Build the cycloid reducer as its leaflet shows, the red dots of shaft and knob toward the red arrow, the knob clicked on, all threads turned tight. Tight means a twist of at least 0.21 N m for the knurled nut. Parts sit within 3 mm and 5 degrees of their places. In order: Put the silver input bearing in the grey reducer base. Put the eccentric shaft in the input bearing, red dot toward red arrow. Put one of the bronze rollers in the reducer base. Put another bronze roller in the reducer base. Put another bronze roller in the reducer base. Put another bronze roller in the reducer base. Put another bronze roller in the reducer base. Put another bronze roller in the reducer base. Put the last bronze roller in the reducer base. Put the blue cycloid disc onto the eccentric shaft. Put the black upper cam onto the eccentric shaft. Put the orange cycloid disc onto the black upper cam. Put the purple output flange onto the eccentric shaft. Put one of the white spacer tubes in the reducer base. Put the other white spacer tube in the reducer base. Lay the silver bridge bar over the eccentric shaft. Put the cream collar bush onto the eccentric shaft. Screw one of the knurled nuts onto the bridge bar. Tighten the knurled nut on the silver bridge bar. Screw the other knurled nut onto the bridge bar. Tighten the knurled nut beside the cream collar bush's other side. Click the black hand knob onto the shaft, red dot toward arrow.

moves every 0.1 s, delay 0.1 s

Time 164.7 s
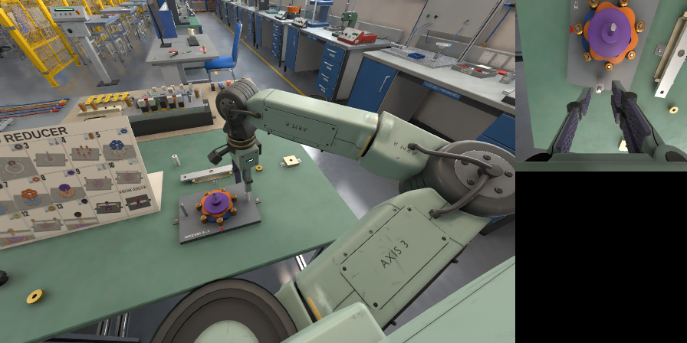C546 R488598334500600500454500589036e563545285

R467497538500502500500
R466502538500503500500
R465503537500503500500
R464503536501504500500
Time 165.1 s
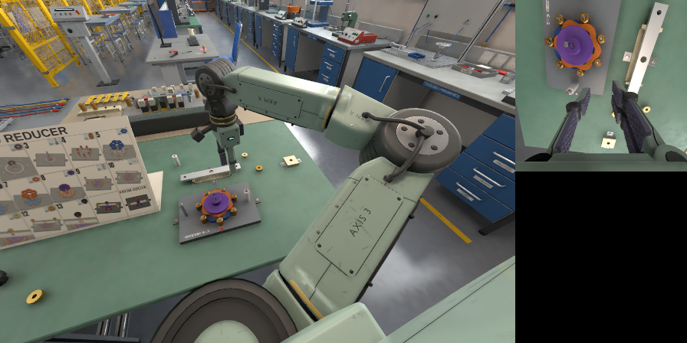C546 R477595347500600500456500590036e550542300

R461504534501504500500
R459504530501504500500
R457504527501504500500
R455504525502504500500
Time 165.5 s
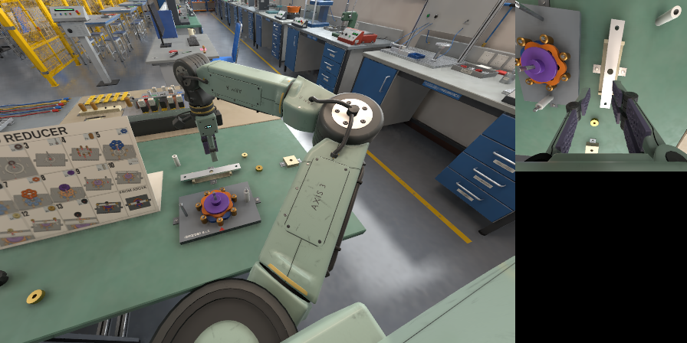C546 R458596364500600499462501592036e532543314

R452504521502504500500
R452503517501503501500
R451503516501503501500
R453505515501503500500
